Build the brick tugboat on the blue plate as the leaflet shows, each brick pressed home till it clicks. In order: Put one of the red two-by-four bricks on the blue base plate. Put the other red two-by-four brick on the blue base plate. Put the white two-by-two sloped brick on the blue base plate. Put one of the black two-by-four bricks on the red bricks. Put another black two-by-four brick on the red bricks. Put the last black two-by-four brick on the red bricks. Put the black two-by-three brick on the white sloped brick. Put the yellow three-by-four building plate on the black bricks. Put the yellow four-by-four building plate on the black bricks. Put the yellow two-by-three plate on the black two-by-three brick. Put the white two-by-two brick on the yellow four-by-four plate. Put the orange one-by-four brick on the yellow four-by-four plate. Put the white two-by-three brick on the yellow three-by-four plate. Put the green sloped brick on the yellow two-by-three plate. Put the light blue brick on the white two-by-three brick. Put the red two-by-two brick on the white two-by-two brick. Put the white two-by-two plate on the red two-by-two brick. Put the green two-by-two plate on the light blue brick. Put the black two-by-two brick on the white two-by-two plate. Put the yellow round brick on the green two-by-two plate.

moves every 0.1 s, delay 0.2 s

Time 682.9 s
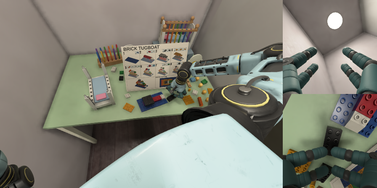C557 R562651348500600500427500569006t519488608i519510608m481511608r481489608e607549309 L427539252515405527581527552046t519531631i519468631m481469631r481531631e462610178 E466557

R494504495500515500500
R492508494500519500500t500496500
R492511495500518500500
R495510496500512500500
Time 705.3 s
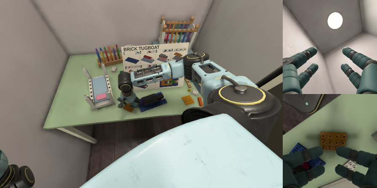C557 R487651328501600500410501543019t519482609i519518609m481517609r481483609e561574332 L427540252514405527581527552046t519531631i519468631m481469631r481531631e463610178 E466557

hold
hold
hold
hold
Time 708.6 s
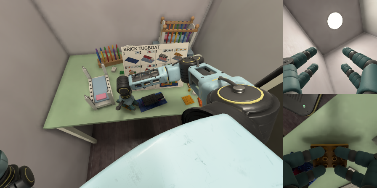C557 R485655328500600500411500546015t519484608i519515607m481515608r481485608e558578330 L427540252515405527581527552046t519531631i519468631m481469631r481531631e463610178 E466557

R540475511500520500500
R559479517500530500500
R570484520500535500500
R573489521500537499500
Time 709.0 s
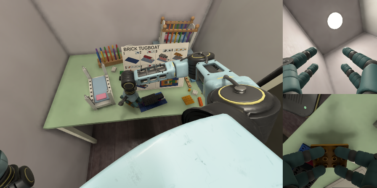C557 R493647330500600500419500559015t519484608i519515607m481515608r481485608e565573331 L427540252515405527581527552046t519531631i519468631m481469631r481531631e463610178 E466557

R568494519500534499500
R556499516500529499500
R544504512500522499500
R529513508500515499500
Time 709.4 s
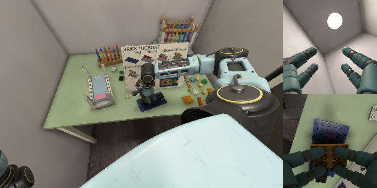C557 R516643337500600500448500586015t519484608i519515607m481515608r481485608e585565326 L427540252515405527581527552046t519531631i519468631m481469631r481531631e462610178 E466557

R517519504
R508517502
R503510500500501500500
hold
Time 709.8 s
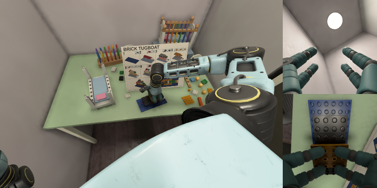C557 R525647339500600500464500593015t519484608i519515607m481515608r481485608e593562322 L427540252515405527581527552046t519531631i519468631m481469631r481531631e462610178 E466557

hold
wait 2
R499503500
R498506501
R498507500
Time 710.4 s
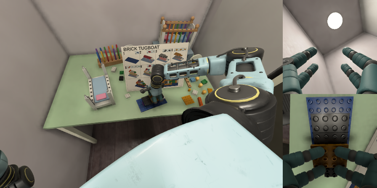C557 R526648339500600500464500593015t519484608i519515607m481515608r481485608e593562322 L427540252515405527581527552046t519531631i519468631m481469631r481531631e463610178 E466557

R499506500
R499504500
R500502501
hold
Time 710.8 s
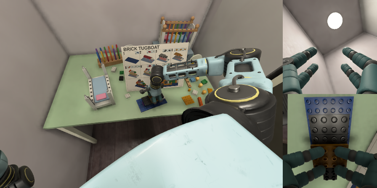C557 R525650340500600500464500593015t519484608i519515608m481515608r481485608e592563322 L427540252515405527581527552046t519531631i519468631m481469631r481531631e463610178 E466557

R501502501
R502502499
R502502498
R501502497
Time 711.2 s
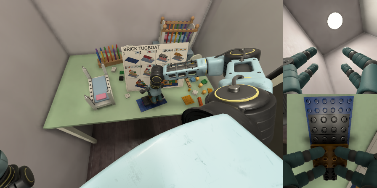C557 R525650340500600500464500593015t519484608i519515608m481515608r481485608e592563322 L427540252515405527581527552046t519531631i519468631m481469631r481531631e463610178 E466557

R499502497
R498502498
R497502499
R498502501
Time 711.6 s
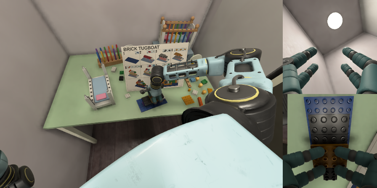C557 R525650340500600500464500593015t519484608i519515608m481515608r481485608e592563322 L427540252515405527581527552046t519531631i519468631m481469631r481531631e463610178 E466557

hold
R500502501
R501503500
R501507500
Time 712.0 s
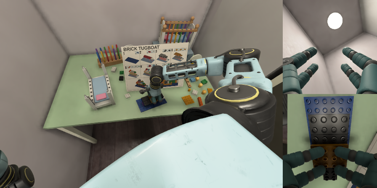C557 R525650340500600500464500593015t519484608i519515608m481515608r481485608e592563322 L427540252515405527581527552046t519531631i519468631m481469631r481531631e463610178 E466557

R501511500
R501514500
R501516500500500500500
R501516500
hold
